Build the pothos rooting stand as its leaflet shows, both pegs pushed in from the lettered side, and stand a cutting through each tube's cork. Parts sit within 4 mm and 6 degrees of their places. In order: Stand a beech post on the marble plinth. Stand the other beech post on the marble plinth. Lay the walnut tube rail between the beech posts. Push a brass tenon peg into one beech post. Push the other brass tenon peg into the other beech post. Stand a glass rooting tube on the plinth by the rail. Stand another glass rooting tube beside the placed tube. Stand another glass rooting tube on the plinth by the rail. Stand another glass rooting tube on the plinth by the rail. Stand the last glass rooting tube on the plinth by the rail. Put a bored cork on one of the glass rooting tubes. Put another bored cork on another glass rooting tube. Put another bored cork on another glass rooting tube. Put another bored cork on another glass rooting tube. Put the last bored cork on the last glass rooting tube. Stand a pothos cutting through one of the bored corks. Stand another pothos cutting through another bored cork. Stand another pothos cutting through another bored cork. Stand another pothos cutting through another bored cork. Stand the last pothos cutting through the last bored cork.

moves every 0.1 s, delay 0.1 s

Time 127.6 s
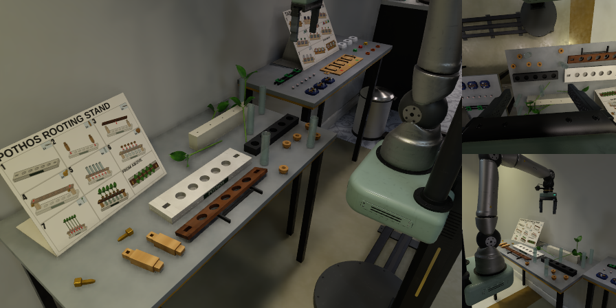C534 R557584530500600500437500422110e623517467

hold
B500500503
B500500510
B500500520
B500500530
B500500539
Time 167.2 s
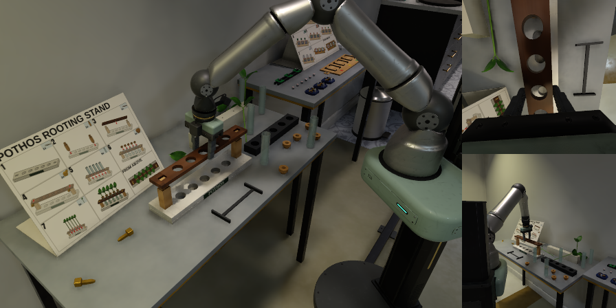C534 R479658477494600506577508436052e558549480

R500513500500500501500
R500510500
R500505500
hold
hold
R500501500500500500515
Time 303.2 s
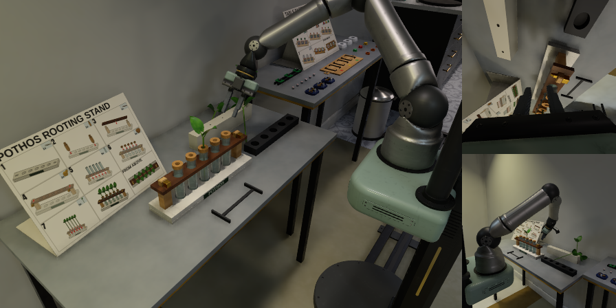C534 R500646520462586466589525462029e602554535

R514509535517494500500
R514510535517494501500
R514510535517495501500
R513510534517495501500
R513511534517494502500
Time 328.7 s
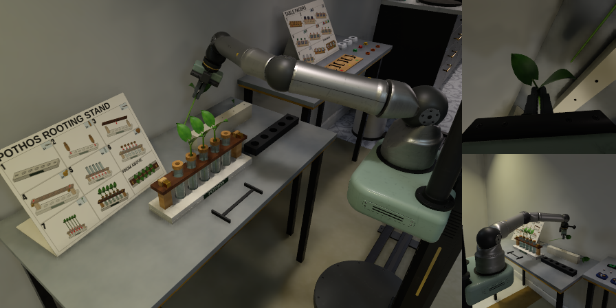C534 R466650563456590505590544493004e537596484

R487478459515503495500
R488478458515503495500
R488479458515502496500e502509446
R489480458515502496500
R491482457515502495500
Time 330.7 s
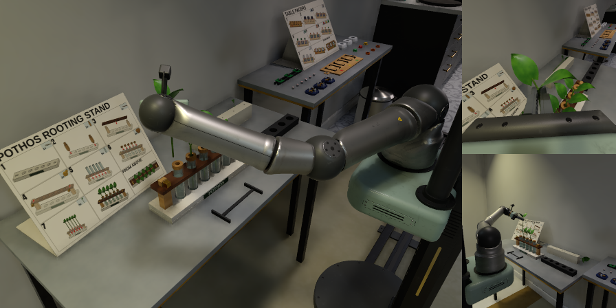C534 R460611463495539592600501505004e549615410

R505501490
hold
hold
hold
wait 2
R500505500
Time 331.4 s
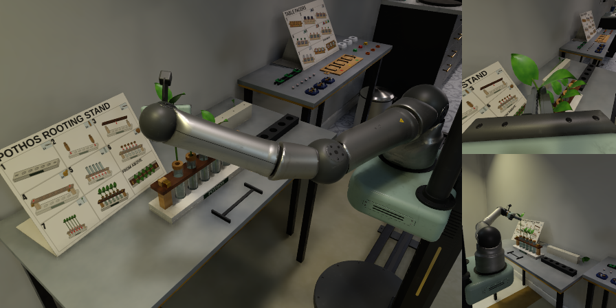C534 R462611459496538593600500504004e551615408

R499510501
R499514501
R500518500
R501527499
R501536500
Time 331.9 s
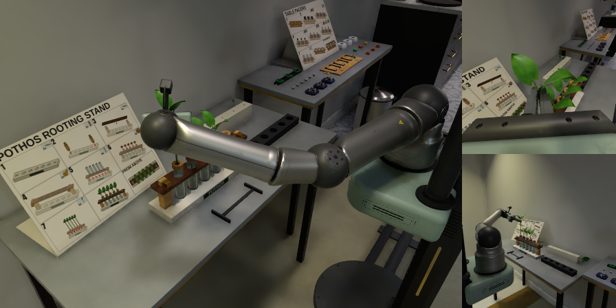C534 R462617459496538593600500504004e551619407

R500539500
R500539500
R500539500
R500536499
R500526499
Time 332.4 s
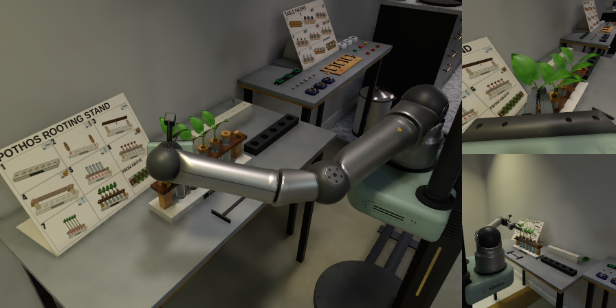C534 R462638459496538593600500504004e553631407

R500516500
R500508500
hold
hold
R500500500500500500515
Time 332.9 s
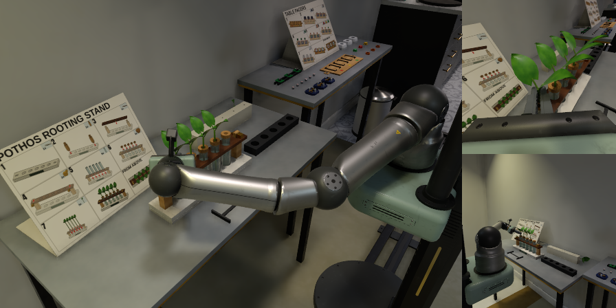C534 R462647459496538593600500504004e554634408

hold
hold
hold
R500499498
R501495489
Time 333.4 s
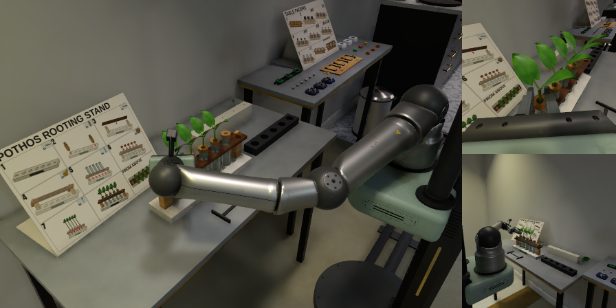C534 R462647459496538593600500504019e554634408

R502491479
R504490474
R507492477499501501500
R519501489495501501500
R532511503492502501500e529511470
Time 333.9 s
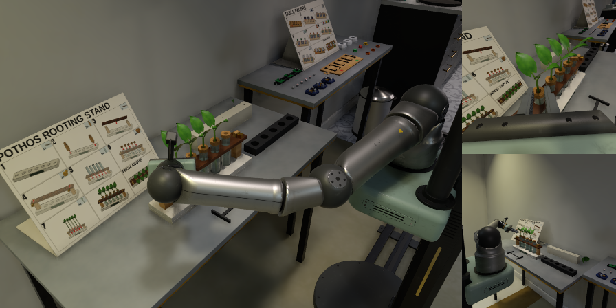C534 R464643448496538592600501504019e555631405

R540516513491503502500e536508466
R543519519490503503500e537501467
R544519523490503503500e534497472
R543519525490503502500e529489476
R541518529490503502500e523486481
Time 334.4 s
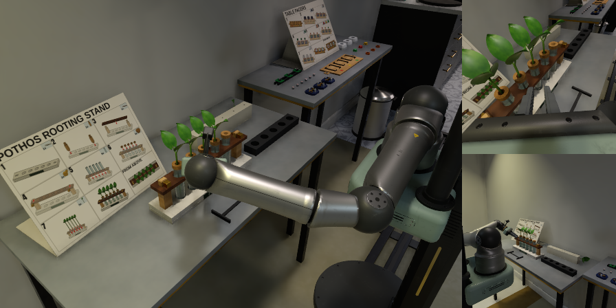C534 R485651455498554584600505499019e574634388

R539515531491503502500e517494488
R537514534491503502500e511510496
R535514536491502502500e506522503
R532511538491502503500e499504502
R530510540491503503500e492479499
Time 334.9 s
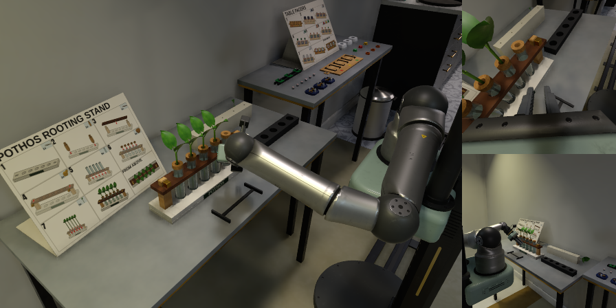C534 R507660473499568573599509493019e582635382

R528510541491503503500e485476503
R525508543491502503500e479478508
R522505544491502502500e471479515
R519503546491503503500e464477523
R514501548491503504500e459476531
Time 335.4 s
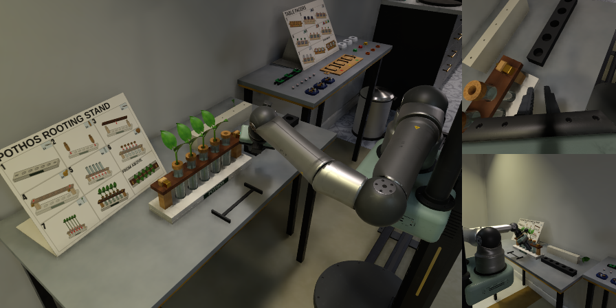C534 R522665497497580560598513487019e573624386

R509498548491502503500e456476540
R500497548490502503500e455475547
R491497548490503504500e457474555
R485496548490503505500e462475559
R483494546489503505500e468476561
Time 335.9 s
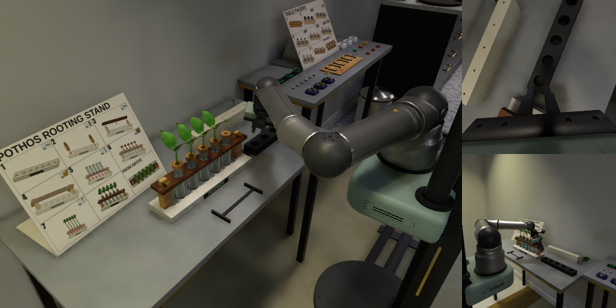C534 R524664524494590544596517479019e549609410

R481492545488503506500e474477563
R480490545488503506500e480478565
R480489544488504506500e486479566
R479489543487504507500e491482568
R480491544486504508500e497484571
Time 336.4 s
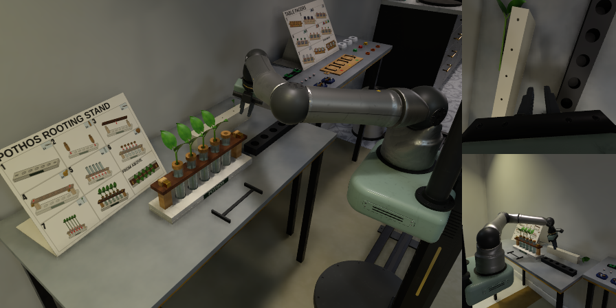C534 R514660550487596523593520468019e535597447

R482493545486504508500e502490573
R484497546486504509500
R487502546485504509500
R493509546485504509500
R499515545486505510500
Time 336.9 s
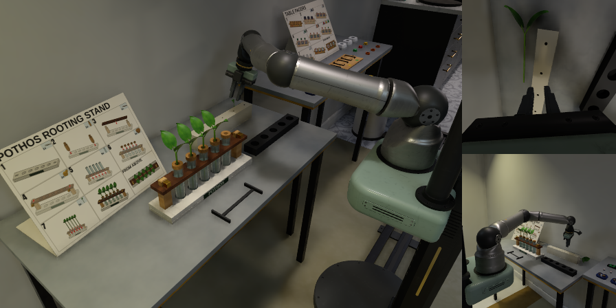C534 R504657575473596498586523455019e538592488

R504520543486505510500
R508524541487504510500
R509528535488503509500
R506529528490503507500
R500525516494503505500
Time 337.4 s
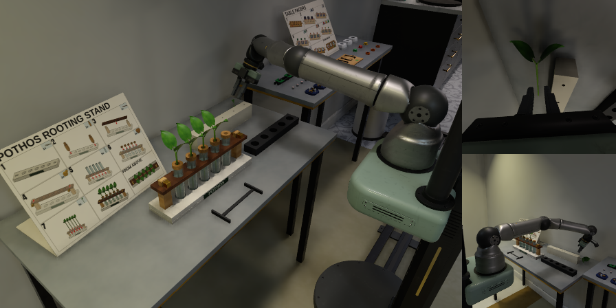C534 R507668599456587477578524443019e558603526

R496520504497502503500
R495512498
hold
hold
hold
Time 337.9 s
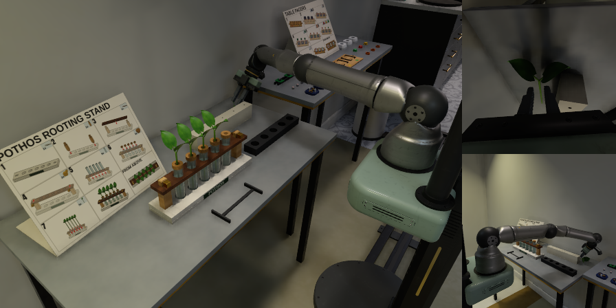C534 R507676603451583473576524439019e566612535

R494511496
R488521492
R487522492
R491516494
R495508497
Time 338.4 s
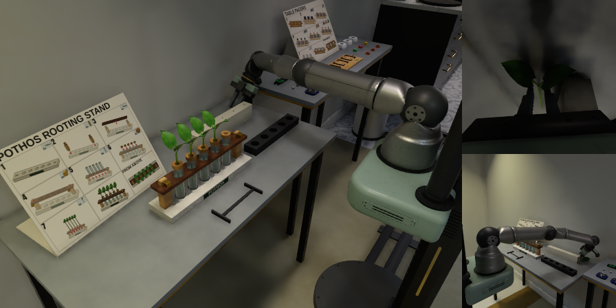C534 R503683600451583473576524439019e566616534

R498503499
hold
R500500500500500500481
R500500500
hold
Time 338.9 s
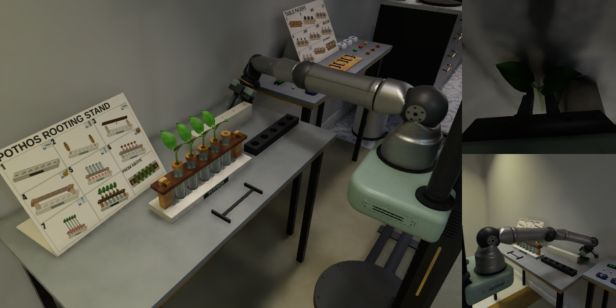C534 R502685599451583473576524439012e566618534

hold
R500498500
R500490500
R500480500
R499466497500499500500
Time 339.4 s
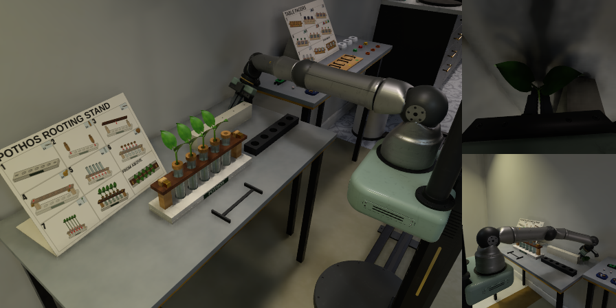C534 R502682600451583473576524439004e565616534

R499457493500497499500
R500460490503492497500
R501468489505487496500
R501475490506484496500
R502480490506484496500
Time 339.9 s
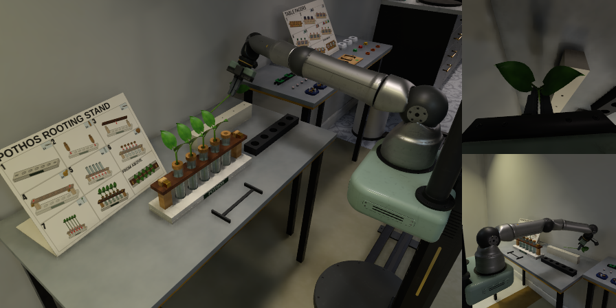C534 R502662595459586471585524452004e560604529

R501482490507484497500
R501483490507483497500
R501483489507483497500
R501483489507484498500e488493484
R500484487508484499500e485491480
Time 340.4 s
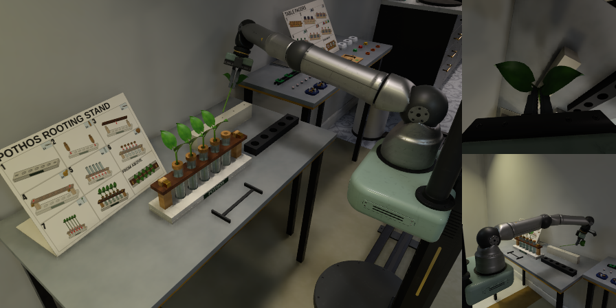C534 R503652589473592472596523485004e557598525

R500485487508483499500e486489479
R500484487508483499500
R500485486508484499500
R499486485507484500500
R499486485507483501500
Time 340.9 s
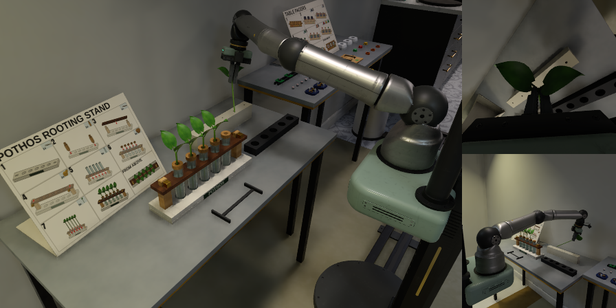C534 R502644582482596480596522520004e549592512

R499487486508483501500
R499487485508484502500
R499487484507484502500
R499488483507484502500
R498488483507484503500
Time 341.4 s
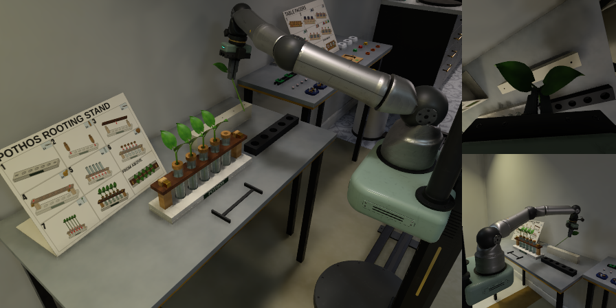C534 R502636573484598489583520552004e543586497

R498488483506484504500
R498489482506483504500
R497489482506483504500e497492472
R497490481506484505500e497493475
R497491482505484506500
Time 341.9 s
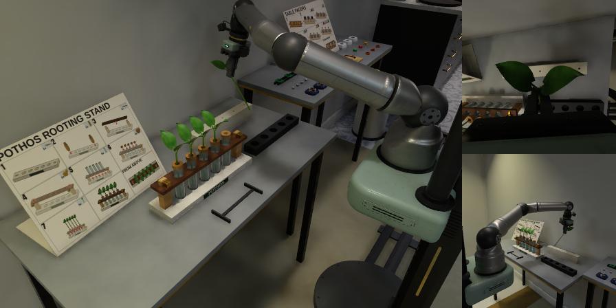C534 R500630563479598495560517578004e540580481

R498490481505484506500
R498491480505484505500
R497491480504483506500
R497492480503483506500
R497492479503484507500e503490483
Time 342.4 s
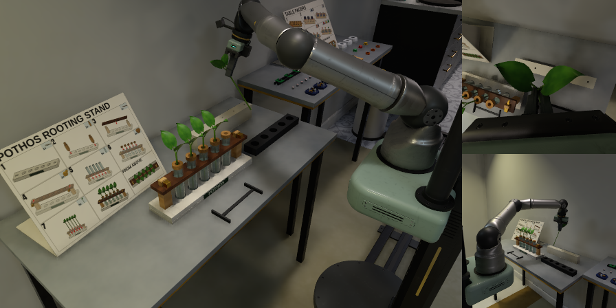C534 R499625552468595496530514594004e541574469

R497492479503484507500e504491483
R498492479502484507500e505490486
R497492478501483507500
R497493478501483508500
R498493478501484508500
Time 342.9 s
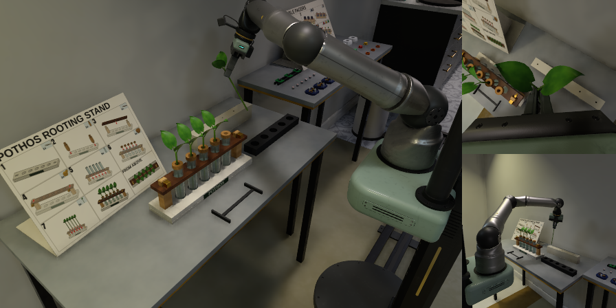C534 R497620540458590488497512599004e543568460

R498493478500484508500
R498493478500483507500
R498494478499483507500
R498494477499484508500e505493496
R499494477498484508500e504494497
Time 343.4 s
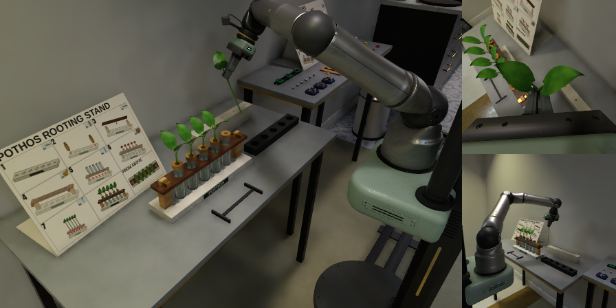C534 R496617528451583473464508593004e547561456

R499494477498483507500
R499495478497483507500
R499495477497484507500e512483507
R500495477496484507500e515479509
R501494478496483507500e513481512
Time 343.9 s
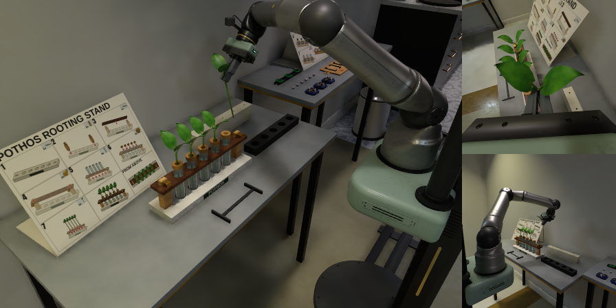C534 R495614515451574454436505576004e551555457

R500495478496483506500e511485512
R501495478495484506500e511487514
R501496478495484506500e511488515
R501497479495485505500e509490514
R501500481496489503500e508492511
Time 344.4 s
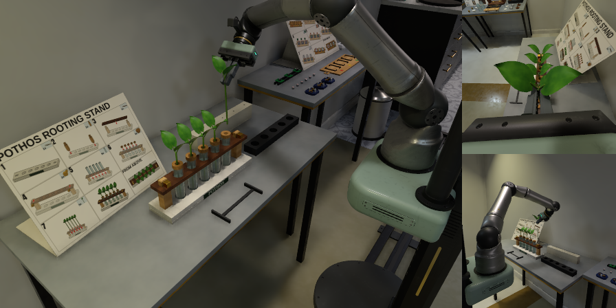C534 R496611502460564434415501552004e558547464

R501503485497493502500e507494507
R500502492499496501500e504496504
R500501498e501499501
hold
hold
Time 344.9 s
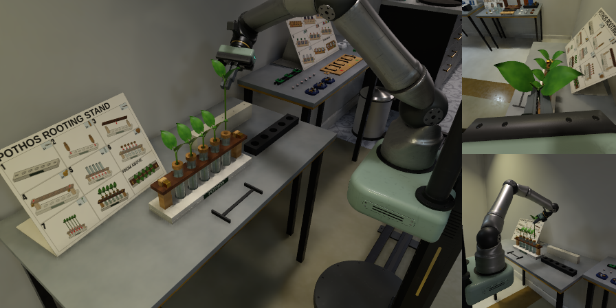C534 R496612497466560428410500543004e561544467

R500500500
hold
hold
R500501500
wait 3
R500505500
R500510500
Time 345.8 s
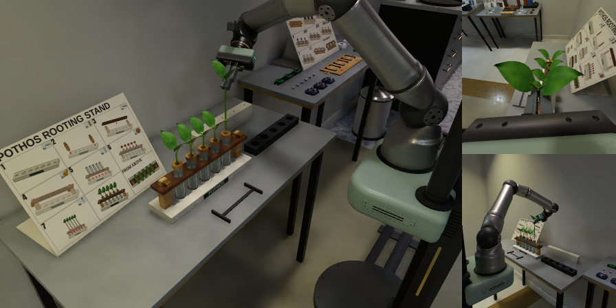C534 R496612497466560428410500543004e561544467

R500514500
R500518500
R500527500
R500535500
R500539500e484519502
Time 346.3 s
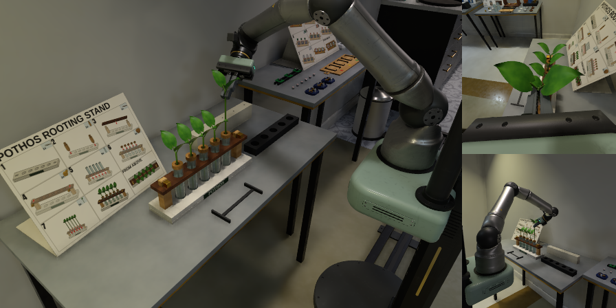C534 R496622497466560428410500543004e557548468

R500540500e483521502
R500539500e485520504
R501536501e487519505
R500527500e491515503
R500517500
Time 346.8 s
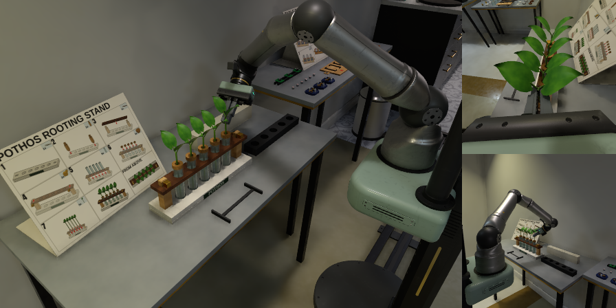C534 R496643497466560428410500543004e549559471

R501507500
hold
R500500500
hold
R500500500500500500515
hold
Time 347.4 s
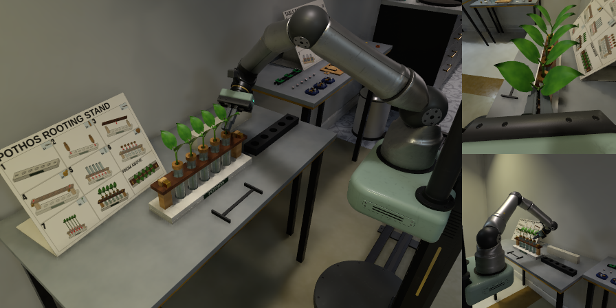C534 R496648497466560428410500543004e548561471

hold
hold
R500499501
R503493508
R507486516
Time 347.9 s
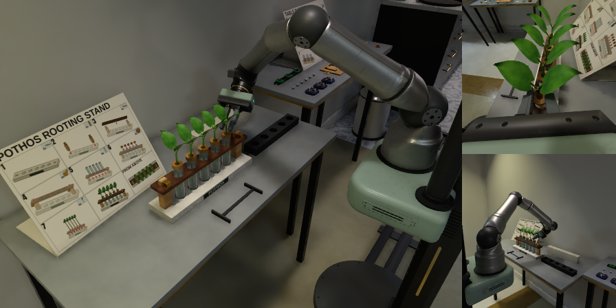C534 R496648497466560428410500543019e548561471

R511480522
R512475524500500500540
R511467523500500500540
R509460520500500501531e519478515
R508458517e521477514
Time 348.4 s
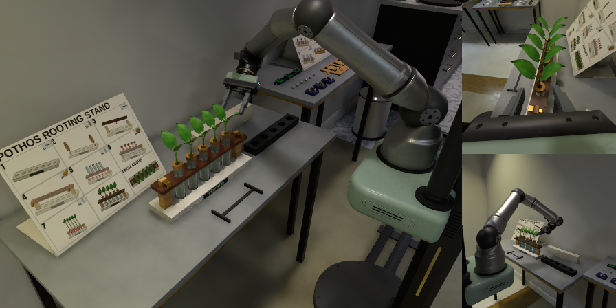C534 R501635508465561428410500544059e552555477

R508459516e522478513
R506468512e518484511
R504479508e510491506
R501490504
hold
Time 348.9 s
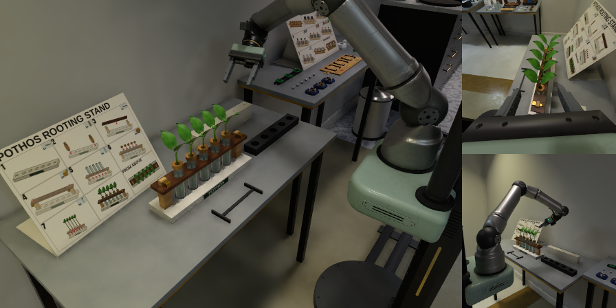C534 R505616516465560428410499544070e562545483

hold
hold
hold
hold
hold
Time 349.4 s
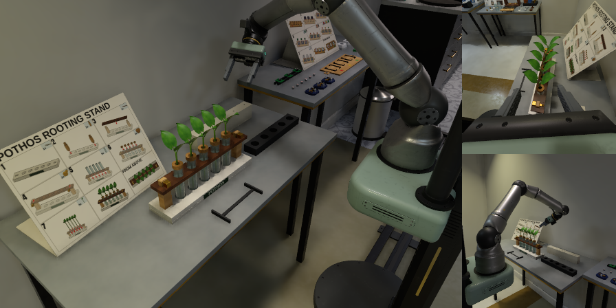C534 R505615516465560428410499544070e563545483

hold
hold
hold
